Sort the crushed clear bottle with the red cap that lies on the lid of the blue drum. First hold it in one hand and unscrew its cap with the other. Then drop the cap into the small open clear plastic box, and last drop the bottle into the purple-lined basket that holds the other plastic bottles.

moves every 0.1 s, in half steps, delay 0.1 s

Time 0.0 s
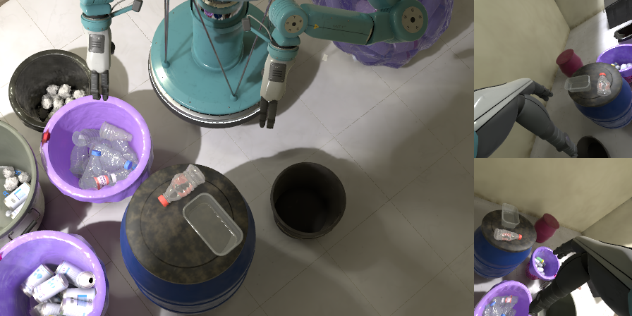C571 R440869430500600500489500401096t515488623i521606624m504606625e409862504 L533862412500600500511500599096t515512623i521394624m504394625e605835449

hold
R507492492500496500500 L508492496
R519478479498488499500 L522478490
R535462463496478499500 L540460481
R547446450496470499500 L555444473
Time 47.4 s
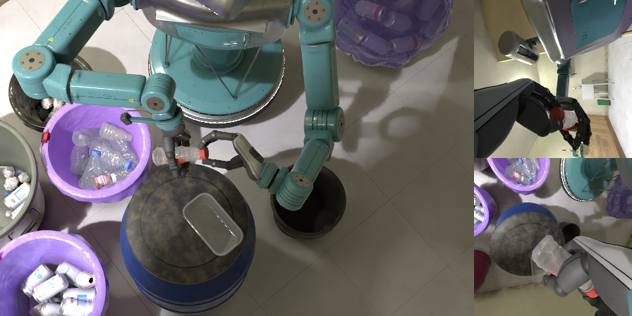C571 R483889376511546412534582547002t516531621i520556622m505541621e404852422 L498878385406533500519557420020t511471624i525437625m506435625e574910416

Rt500512497 L501500498506496500500
L501498498510494501500t516464484i496518493
L503498499513494500500
L503498499513496500500
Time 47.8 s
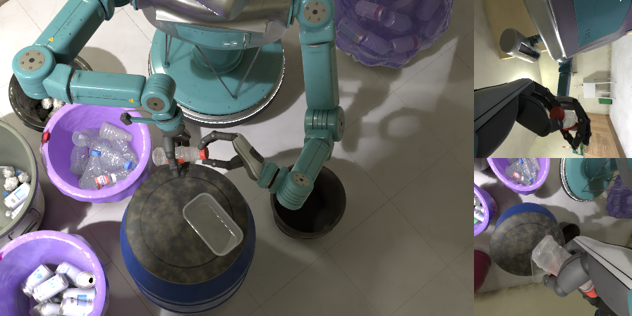C571 R483889376511546412534582547002t516532621i520556622m505541621e405852422 L498878385406533500521560423020t512471624i525437625m506435625e574910417

L500500500510496501500
L500500500510496501500t517464483i496519493
hold
hold
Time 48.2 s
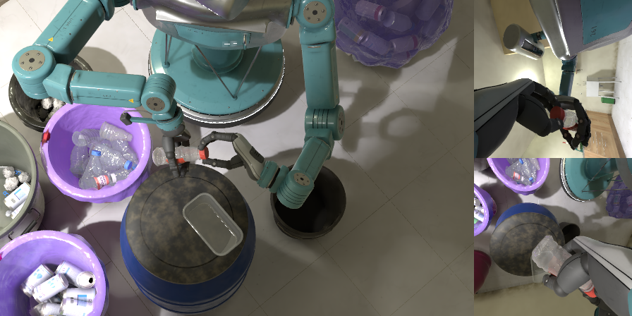C571 R483889376511546412534582547002t515532621i520556622m505541621e405852422 L498878385405533500522564427020t513471624i526437625m506436625e575912418

Li494520492
hold
hold
L502502501504498499500t504465485m500513494
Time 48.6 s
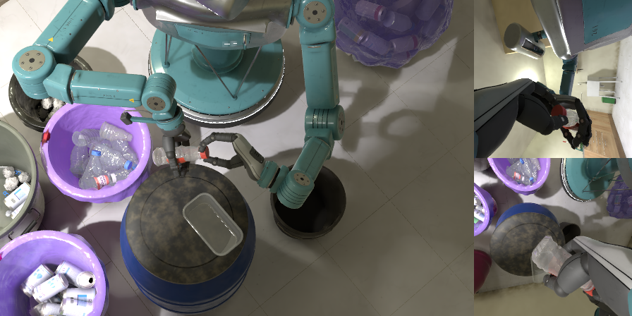C571 R483889376511545412533582546002t514532621i520556622m505542621e405852422 L498878385405533500523565427018t528470624i523434626m506441624e575912418

L503502503509498499500t495468486i498524491m500509495
L504502501509496499500t490469488
L504502501508496501500t489470488
L504502501508498501500t488470487i500524491
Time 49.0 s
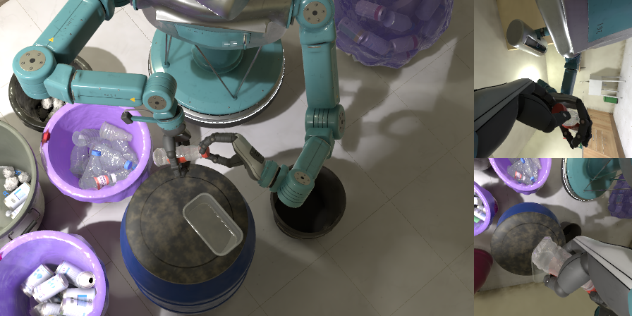C571 R483889376510545411533583545002t514532621i520556622m505542621e405852422 L498878385406533499524568431015t532468623i521433626m505443623e575913419

L501502503508498501500t488469486
Rt502510498i500492497 Lt488468486
hold
hold
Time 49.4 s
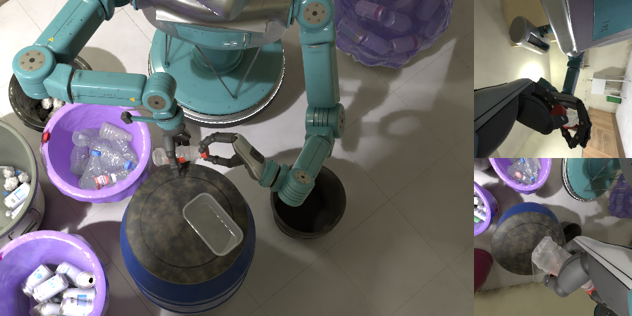C571 R483889376510544411533583545002t514532621i520556622m505542621e405852422 L498878385405532500525572435019t523470624i524434626m505439624e576914420

L502500501t495467486i496523492m500513494
L502500501504498499500t496470487i497520493m500513494
R500500500500500500500 L502500501521492500500t496475491i497517495m500511496
Rt502510498i500494498 L501500503544484501500t496481494i498513496m501508497e523524533
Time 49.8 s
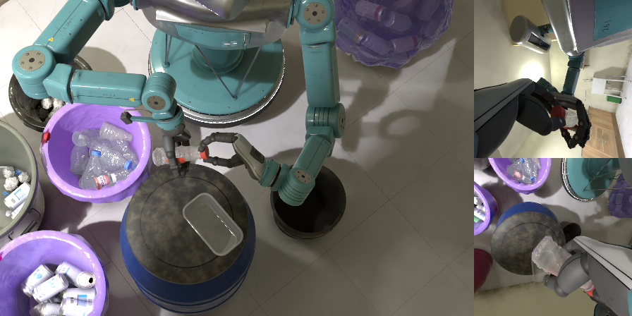C571 R483889376511544411534583545001t515532621i520555621m505542621e404852422 L499878385406533499526573437020t517471624i525435626m505437625e576914421

L501500503573474502500t497488497i498509497m501505498
L502502501594466503500t500487497
L503504499602462503500t503486497
L503504499600462503500e583500556
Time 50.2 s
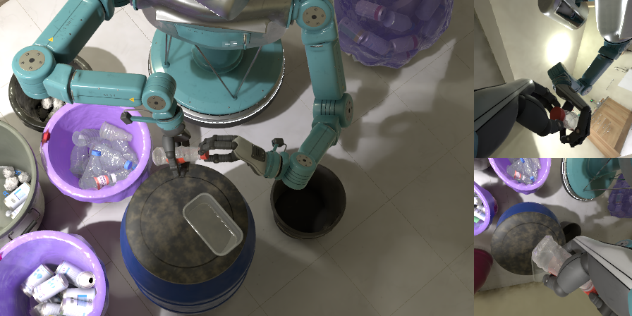C571 R483889376510545411533583545001t515532621i521555621m505542621e405852422 L499879385406533498533594491022t511472625i525436625m506435625e582921431

R500500500 L504502501573472502500t505486496
L503500503541484503500
L500502500525490502500e544472499
L501502498521492500500
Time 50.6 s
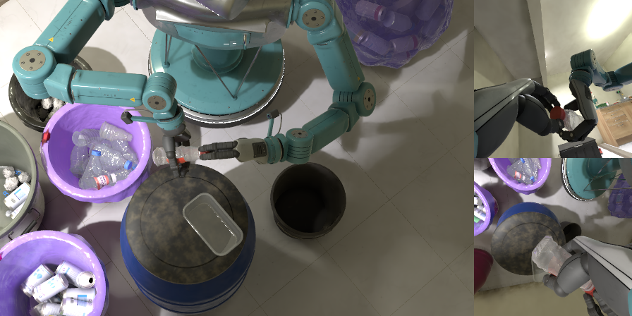C571 R483889376510545411533583545001t515532621i521555621m505542621e405852422 L499879385405533497529587540022t513472624i525435625m506435625e596919438

L500500500521492500500
L500502500521492500500e557434478
L501502503521494500500e552436481
L501500503521494500500
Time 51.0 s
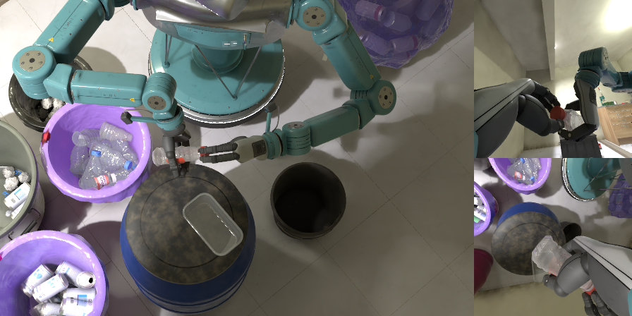C571 R483889376510544411533583545001t515532621i521555621m505542621e405852422 L499879385406533496526580554022t514472624i525435625m506435625e607909435

L499500502521492500500
L500502500529490501500
L499502502552482500500t504487497i497509498
L499502502573472500500
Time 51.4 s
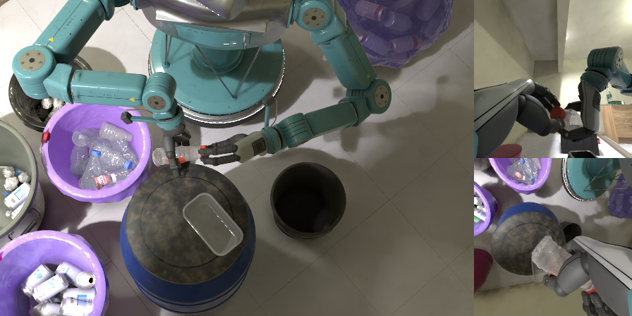C571 R483889376510544411533583545001t515532621i521555621m505542621e405852422 L499879386406533497522568570022t514472624i525435625m506435625e605913438

L503504499590464501500
Ri500495499m500495497 L503502499600462503500
L501500503606460503500
L501500504608460503500e420458403
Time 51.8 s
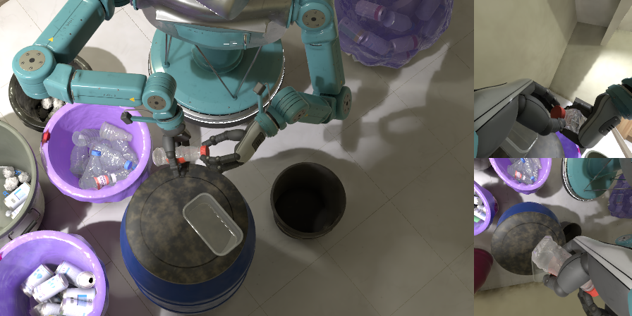C571 R483889376511544411533583545002t515532621i521555622m505542621e405852422 L499879386406534496499510600022t517472625i524434626m506436625e582926439

L501500504609460501500e460422389
L501500504607462501500e491398390
L501498503607462501500e507394408
L502500501607460501500t500487497e512400428
